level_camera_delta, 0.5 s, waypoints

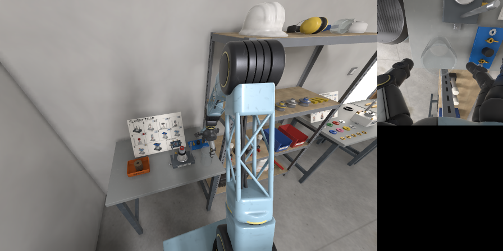R 133 698 655, 0 100 0, -29 0 96, 116, tips 0 -71 176, 30 124 157, 0 69 178, -30 124 157. Camera 1657, 0 61 79, 100 0 0

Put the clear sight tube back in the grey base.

R501505500500500500495t500505500i500500500m500498500r500500500
